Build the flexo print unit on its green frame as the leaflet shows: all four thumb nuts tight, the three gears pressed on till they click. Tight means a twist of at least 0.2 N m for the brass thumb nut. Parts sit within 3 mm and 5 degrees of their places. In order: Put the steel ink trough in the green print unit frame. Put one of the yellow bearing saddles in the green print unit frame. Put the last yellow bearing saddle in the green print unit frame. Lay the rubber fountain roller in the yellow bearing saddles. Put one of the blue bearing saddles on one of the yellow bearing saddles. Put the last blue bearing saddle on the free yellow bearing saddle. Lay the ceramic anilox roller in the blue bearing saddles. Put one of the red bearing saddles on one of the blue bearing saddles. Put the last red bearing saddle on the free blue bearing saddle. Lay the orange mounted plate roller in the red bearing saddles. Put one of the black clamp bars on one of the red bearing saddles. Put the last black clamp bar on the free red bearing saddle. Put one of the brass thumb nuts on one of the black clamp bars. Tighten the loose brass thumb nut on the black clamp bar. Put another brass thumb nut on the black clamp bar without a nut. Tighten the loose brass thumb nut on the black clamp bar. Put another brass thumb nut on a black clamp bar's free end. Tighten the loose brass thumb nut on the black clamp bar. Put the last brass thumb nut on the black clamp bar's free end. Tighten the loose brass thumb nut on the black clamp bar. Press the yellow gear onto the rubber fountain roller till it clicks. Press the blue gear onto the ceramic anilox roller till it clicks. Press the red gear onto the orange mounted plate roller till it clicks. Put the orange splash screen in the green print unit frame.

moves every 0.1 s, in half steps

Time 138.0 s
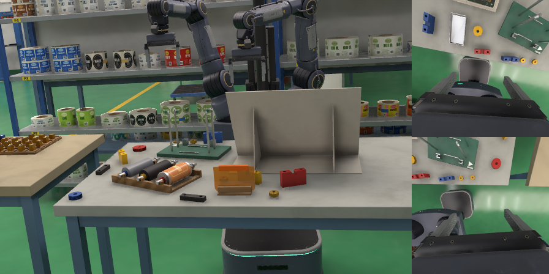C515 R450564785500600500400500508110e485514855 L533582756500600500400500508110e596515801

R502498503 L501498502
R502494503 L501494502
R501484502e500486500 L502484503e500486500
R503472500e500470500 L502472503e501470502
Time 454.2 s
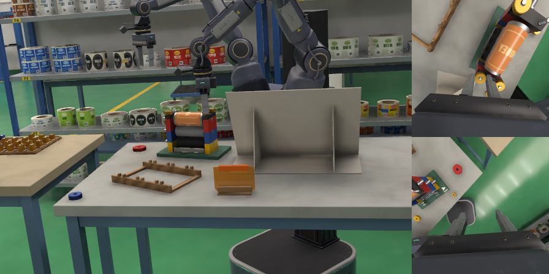C515 R431563795500600500438500578070e494485838 L491599708501600500513500599026e552492707

L502498499501612502500
L502498499501610502500
L502498499501614502500
L502498499500612500500
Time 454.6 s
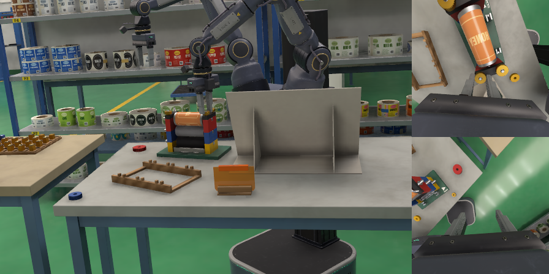C515 R431563795500600500438500578070e494485838 L491599708501600500582500557026e554495700

L502498499500612500500
L502498499500610500500
L502498499500610500500
L502498499500612500500
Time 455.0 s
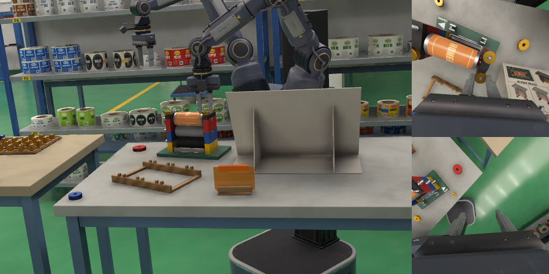C515 R431563795500600500438500578070e494485838 L490599708500600499598499478026e555499694

L502498499500612500500
L502498499500612500500
L502498499500612500500
L503498498502610499500
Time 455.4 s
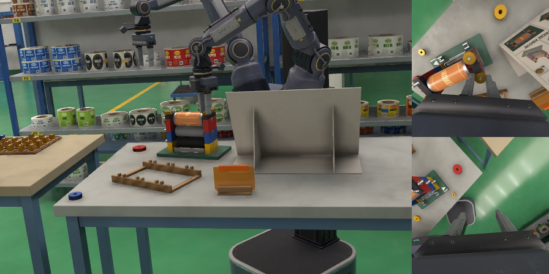C515 R431563795500600500438500578070e494485838 L490599708500600499550499413026e556503688

L503498498502604499500
L503498498500564500500
L503498498501522502500
hold
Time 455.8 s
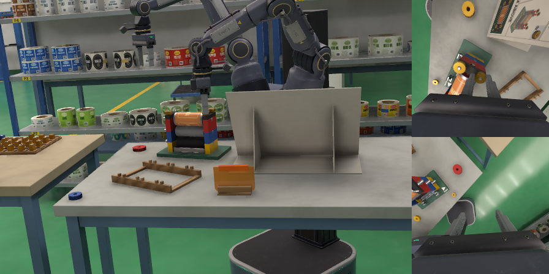C515 R431563795500600500438500578070e494485838 L490599708500600500502500400026e557506684

L503498498500500500500
hold
L503498500
hold
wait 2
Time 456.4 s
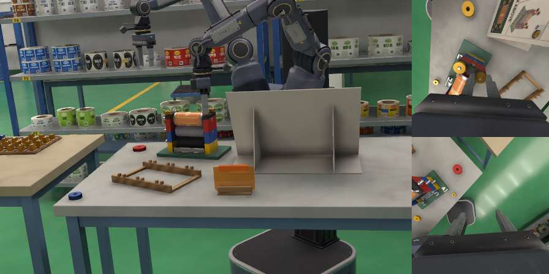C515 R431563795500600500438500578070e494485838 L490599708500600500501500400025e557506684

L503498500500500500514
L503498500500500500507
hold
hold
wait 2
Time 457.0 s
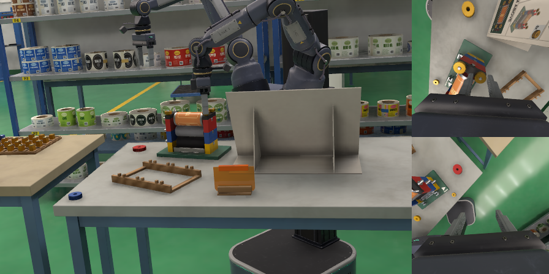C515 R431563795500600500438500578070e494485838 L490599708500600500502500400032e557506684

L502500499500496500500
L503500498500464500500
L503500498498422501500
L503498500498398501500
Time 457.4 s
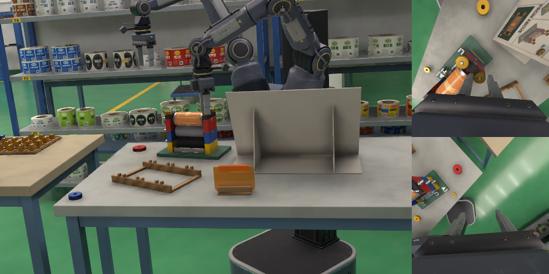C515 R431563795500600500438500578070e494485838 L490599708499600500539500408032e557504686

L503498500500394500500
L503498500500394500500
L503498500500394500500
L503498500500394500500
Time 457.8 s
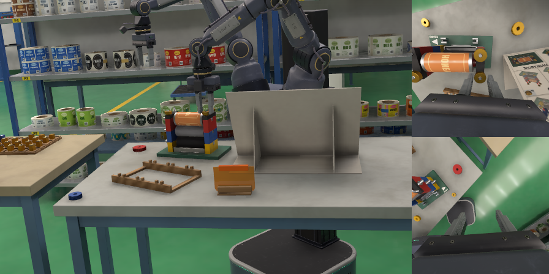C515 R431563795500600500438500578070e494485838 L491599708500600500593500463032e556500692

L503498500500392500500
L503498500500392500500
L503498500500394500500
L503498500498394501500
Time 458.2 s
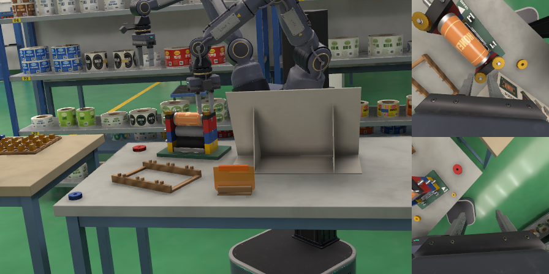C515 R431563795500600500438500578070e494485838 L490599708500600500591500542032e555496698

L503500500500392500500
L503500500500394500500
L502498499500392500500
L503498500500392500500
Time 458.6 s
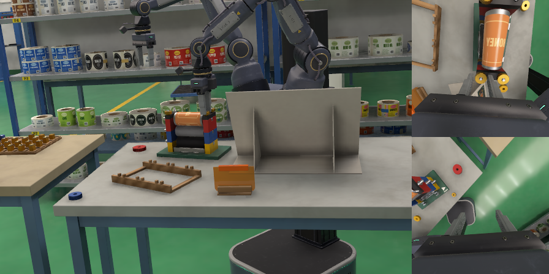C515 R431563795500600500438500578070e494485838 L491599708500600500533500594032e553493705

L503498500500394500500
L503498500500394500500
L503500500500392500500
L503500500500392500500
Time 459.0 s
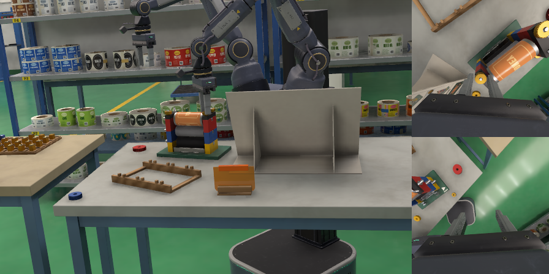C515 R431563795500600500438500578070e494485838 L491599708500600501455500589032e551491712

L503498500500394500500
L503498500500396500500
L503500500500392500500
L503500500500394500500
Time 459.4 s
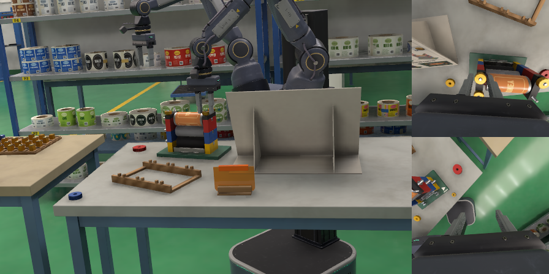C515 R431563795500600500438500578070e494485838 L491599708500600501405500530032e549490719

L503498500500396500500
L503498500500394500500
L503498500500398500500
L502498499500430500500
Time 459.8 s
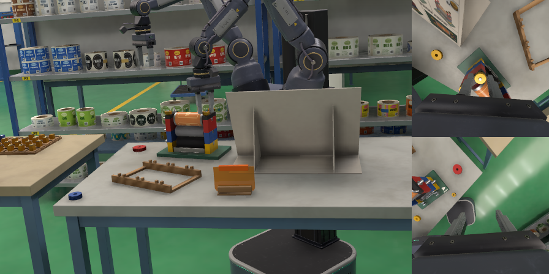C515 R431563795500600500438500578070e494485838 L491599708500600501410500457032e547489728

L502500499
hold
L503498500498500501468
L503498500
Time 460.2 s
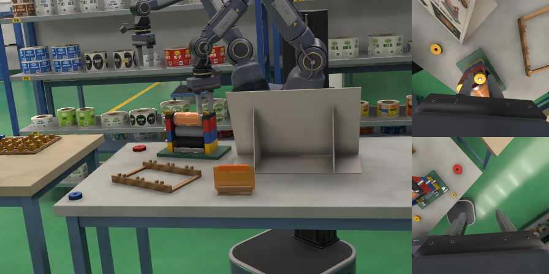C515 R431563795500600500438500578070e494485838 L490599708499600500413500451032e546489729

hold
hold
hold
hold
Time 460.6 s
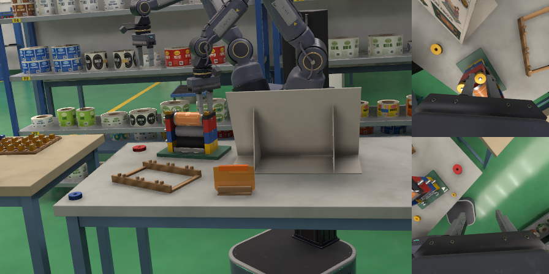C515 R431563795500600500438500578070e494485838 L490599708500600500413500451026e546489729

L502498499500504500500
L502498499500536500500
L502500499500576500500
L502500499500600500500
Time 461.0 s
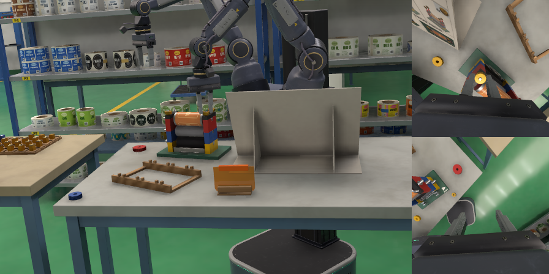C515 R431563795500600500438500578070e494485838 L491599708500600500401500486026e547489726

L502500499502604499500
L502500499502604499500
L502498499501606502500
L502498499501608502500
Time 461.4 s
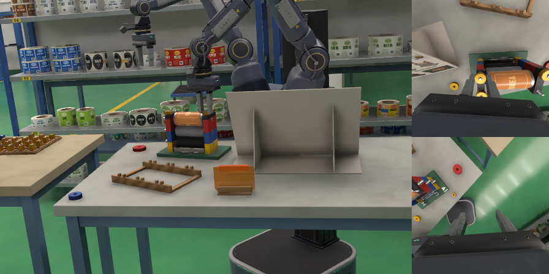C515 R431563795500600500438500578070e494485838 L491599708500600500420500560026e549490718

L502500499501606502500
L502500499500606500500
L502500499500606500500
L502500499501606502500
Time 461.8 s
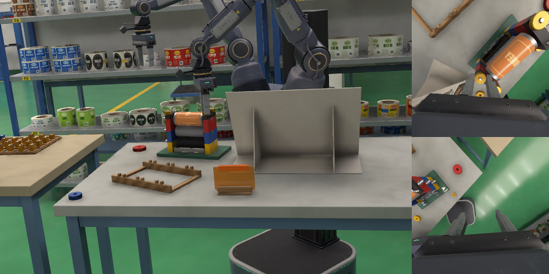C515 R431563795500600500438500578070e494485838 L491599708501600500485500599026e551491711

L502500499501606502500
L502498499500606500500
L502498499500604500500
L502498499500606500500
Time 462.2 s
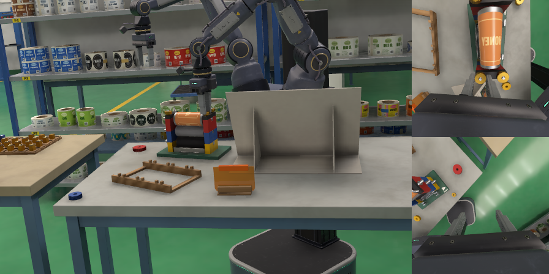C515 R431563795500600500438500578070e494485838 L491599708501600500559500581026e553494704

L502498499501604502500
L502498499501606502500
L502498499500604500500
L502498499500580500500
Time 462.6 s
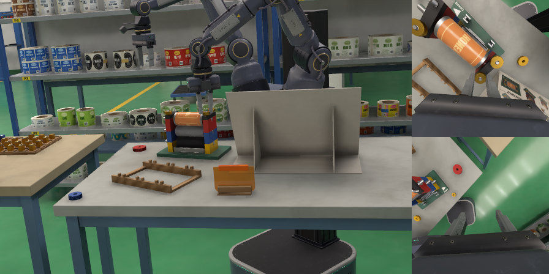C515 R431563795500600500438500578070e494485838 L491599708500600500599500517026e554497697

L502498499500550500500
L502498499500536500500
L502498499500532500500
L502498499500532500500
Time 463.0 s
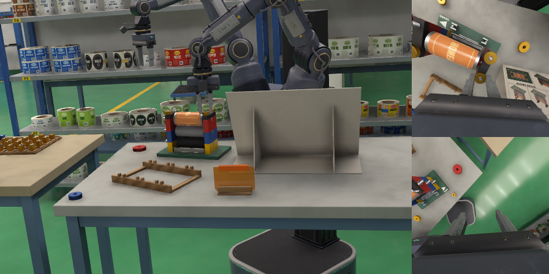C515 R431563795500600500438500578070e494485838 L491599708500600500599500490026e555498695

L502498499500532500500
L502498499500526500500
L502498499498516501500
L502498499498512501500
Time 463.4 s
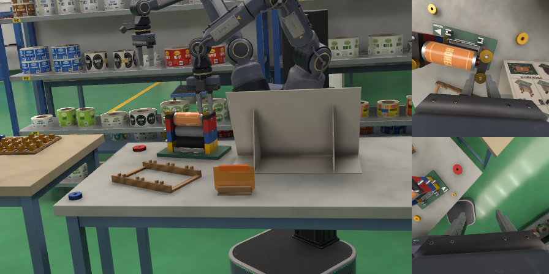C515 R431563795500600500438500578070e494485838 L490599708500600499597500474026e555499694

L503498500500498500500
hold
hold
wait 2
L503498500500498500515
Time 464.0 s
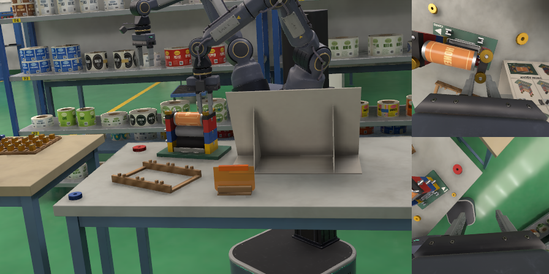C515 R431563795500600500438500578070e494485838 L490599708500600500597499475026e555499694

L503498500500498500511
hold
hold
hold
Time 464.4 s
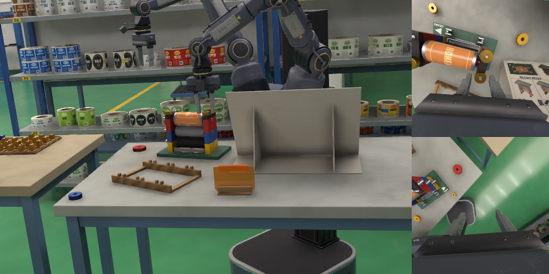C515 R431563795500600500438500578070e494485838 L491599708500600500597499476036e555499694

hold
L503500500
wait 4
R513522488500496500472 L505472497500498500500
R525552473500494500500 L512448489500490500500
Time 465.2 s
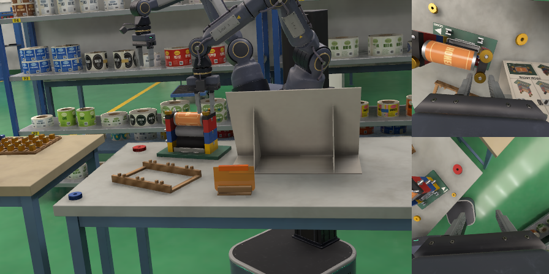C515 R432565794500600500437500578070e494485838 L491598708501600500597499477037e556498694

R536578457500490500500 L527446473501470502500
R541594448500488500500 L542462460501452502500
R546602445500486500500 L551466451500442500500
R548604443498486501500 L554462449500436500500
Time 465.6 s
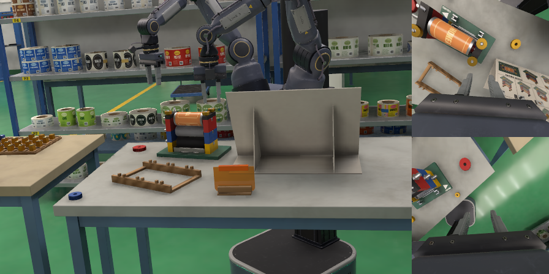C515 R440585783500600500430500572042e486489834 L498588700500600500600500508037e567492695

R546602445498486501500 L554462449500436500500
R546606445500486500500 L555462446500434500500
R544604444500488500500e436546445 L553464447502436499500
R545600446498488501500e440550440 L553462447502436499500
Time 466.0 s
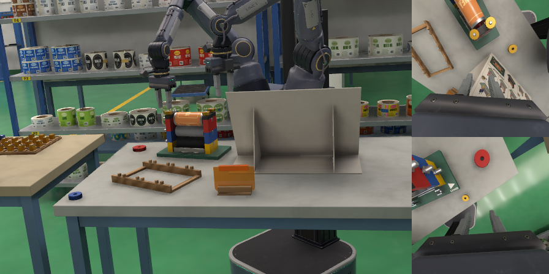C515 R449608771500600501424500565042e473497824 L509580688500600501584500554037e579487698

R543594450498488501500 L553460447499436498500
R537580456498488501500 L556462448499436498500
R525558470500492500500 L554464449500436500500
R519540479500496500500 L556464448500434500500
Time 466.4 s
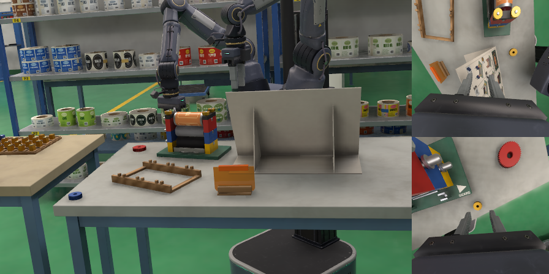C515 R457626762500600500419500558042e464506811 L521572676500600500549500587037e589483702

R510518490498498501500 L553466450499436498500
L551470448499436498530
L553474447500436500500
L553480447500436500500
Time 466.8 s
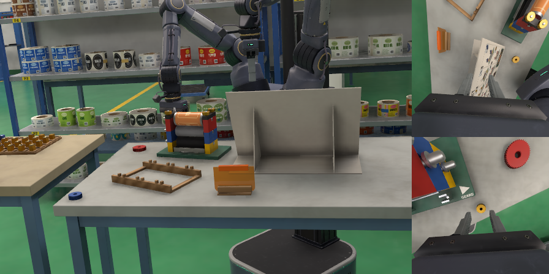C515 R458628760500600500418500557042e463508809 L532566665500600500502500600037e595482705

L553484450500436500500
L554488449497436500500
L549492452499442498500
L542494460500450500500
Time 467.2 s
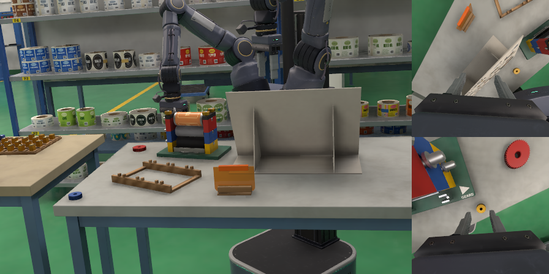C515 R458628760500600500418500557042e463508809 L543563654500600500456500590067e598482705

L532498469500462500500
L523498481500474500500
L511500492500486500500
hold
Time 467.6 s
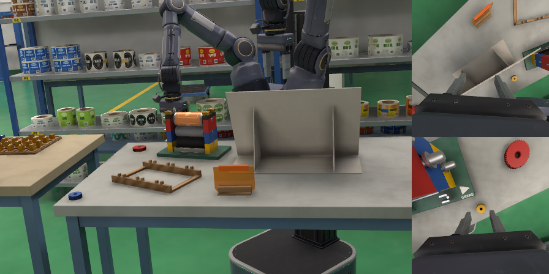C515 R458628760500600500418500557042e463508809 L548563648500600500438500578067e598482705

L501498502
hold
R501500502
hold
L500498503
hold
L501500504
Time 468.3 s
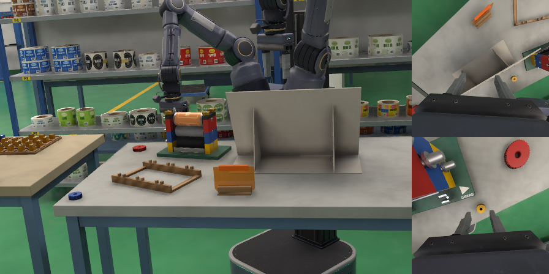C515 R458628760500600500418500557042e463508809 L548563649500600500438500578067e598482705

hold
hold
L501498502
R500512503500500500496
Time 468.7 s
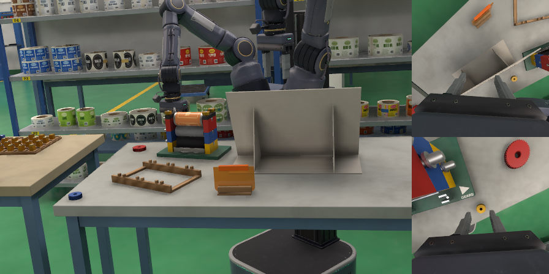C515 R458628760500600500418500557042e463508809 L548563649500600500438500578067e598482705

R500536503
R500548503
R500544503500500500506
R501530502
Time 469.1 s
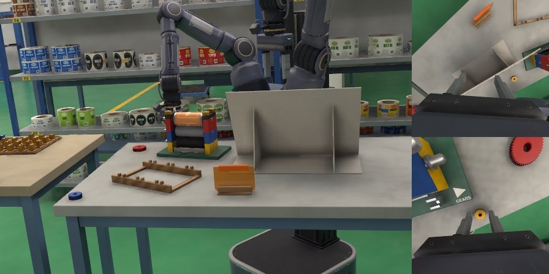C515 R458638761500600500418500557038e460513804 L548563649500600500438500578067e598482705

R501512502
hold
R501498502
R501498502500500500462
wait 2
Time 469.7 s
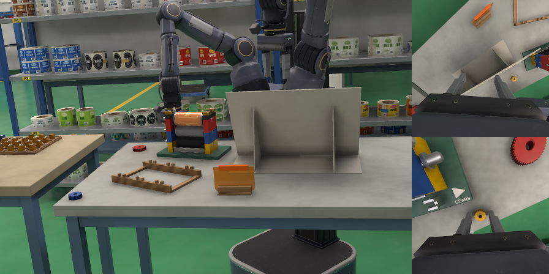C515 R457639761500600500418500557038e460514803 L548563649500600500438500578067e598482705

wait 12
R501498502
hold
hold
R502468496500494500500
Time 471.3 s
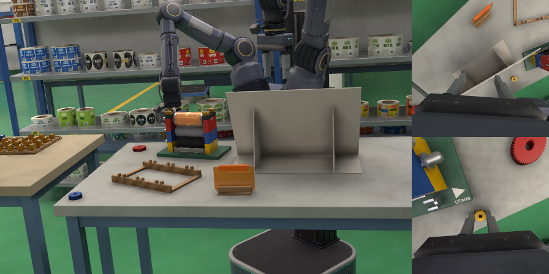C515 R457639761500600500418500557026e460514803 L548563649500600500438500578067e598482705

R503434490500486500500
R505406477500470500500e522460538
R509388461500452500500e524462537
R511380453500442500500
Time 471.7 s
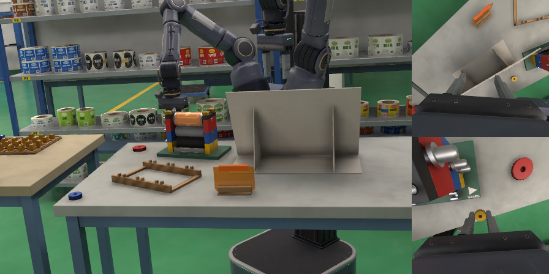C515 R458620756500600500408500538026e465506810 L548563649500600500438500578067e598482705

R511374450500436500500
R512380452500438500500
R513382449500436500500
R512408447502434499500
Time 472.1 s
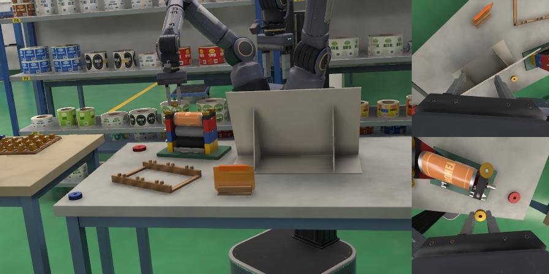C515 R461594745500600500400500492026e471499814 L548563649500600500438500578067e598482705

R510444449500436500500
R509484454500442500500e481526470
R509512461500450500500
R508526470500462500500
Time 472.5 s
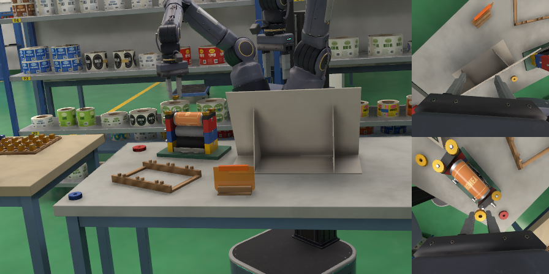C515 R463589734500600501413500450026e468503808 L548563649500600500438500578067e598482705

R506526478498474501500
R503514490498486501500
hold
hold
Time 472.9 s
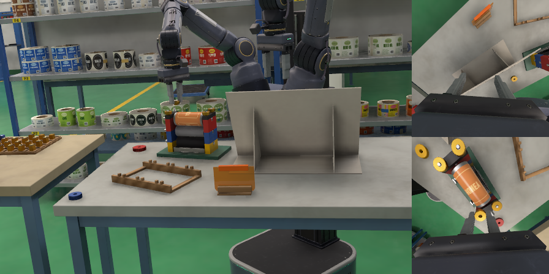C515 R463592731500600500420500440026e466506805 L548563649500600500438500578067e598482705

hold
R501500502
hold
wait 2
R494500512
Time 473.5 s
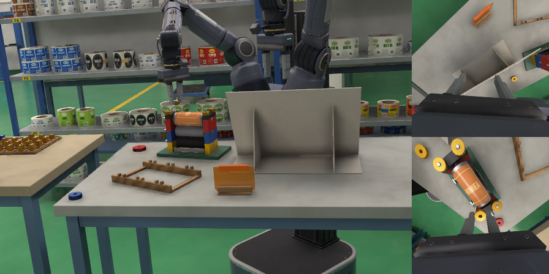C515 R463592731500600500420500440026e466506805 L548563649500600500438500578067e598482705

R490502520
R490506520
R493510515
hold
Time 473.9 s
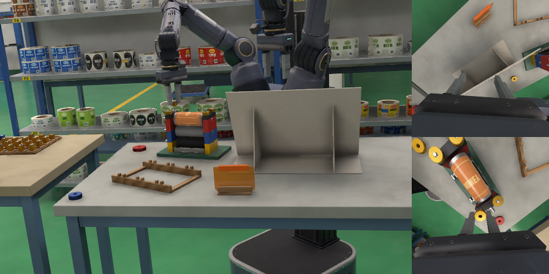C515 R461594735500600500420500440026e465506807 L548563649500600500438500578067e598482705

R501502504
hold
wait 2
R500502500
R500508500
